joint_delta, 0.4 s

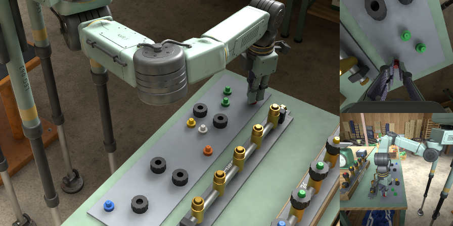R joints 29 105 -91 120 -78 82 30, 584 220 33, 0 0 -100, -87 50 0, 11. Torso joints 614. Camera 985 -719 916, -42 59 -69, 82 58 0

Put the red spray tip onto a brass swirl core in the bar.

R501504506499506504499496
